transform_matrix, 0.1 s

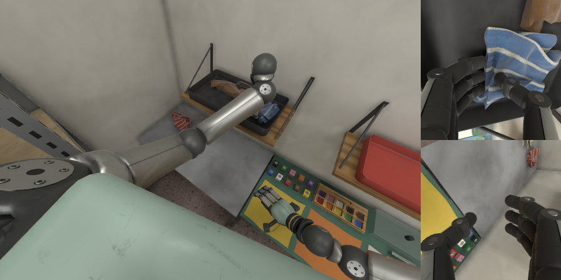R 368 -109 248, 48 59 -65, 33 56 76, 40, tips 0 -30 145, 23 28 147, 0 28 147, -23 28 146. L 667 36 436, 24 -7 -97, 93 -28 25, 11, tips 0 14 143, 23 -14 146, 0 -15 146, -23 -15 146. Base. Head 23 54. Camera 122 26 917, 53 23 -81, 39 -92 0
right matrix: -0.814 0.333 0.476 0.368 0.576 0.562 0.594 -0.109 -0.070 0.758 -0.649 0.248; gripper: 0.040; thumb: 0.000 -0.030 0.145; index: 0.023 0.028 0.147; middle: 0.000 0.028 0.147; ring: -0.023 0.028 0.146
left matrix: 0.289 0.927 0.239 0.667 0.957 -0.281 -0.066 0.036 0.006 0.248 -0.969 0.436; gripper: 0.011; thumb: 0.000 0.014 0.143; index: 0.023 -0.014 0.146; middle: 0.000 -0.015 0.146; ring: -0.023 -0.015 0.146
base: 0.000 0.000 0.000
head: 0.397 0.950

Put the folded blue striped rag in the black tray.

right matrix: -0.814 0.333 0.476 0.368 0.576 0.561 0.594 -0.109 -0.070 0.758 -0.649 0.248
left matrix: 0.289 0.926 0.245 0.664 0.957 -0.280 -0.072 0.036 0.002 0.255 -0.967 0.438; gripper: 0.026; thumb: 0.000 0.023 0.145; index: 0.023 -0.021 0.146; middle: 0.000 -0.020 0.146; ring: -0.023 -0.020 0.146
head: 0.395 0.948
